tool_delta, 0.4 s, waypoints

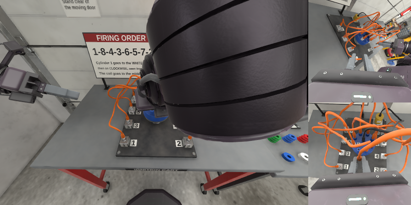R 6 243 242, -8 83 55, 99 -1 16, 13. L -252 206 251, 76 58 28, 63 -58 -52, 24. Base. Head 0 43. Camera 441, 0 68 73, 100 0 0

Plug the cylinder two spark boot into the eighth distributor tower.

R524494560502500500487 L501500501500500500500 B500500500 E500500
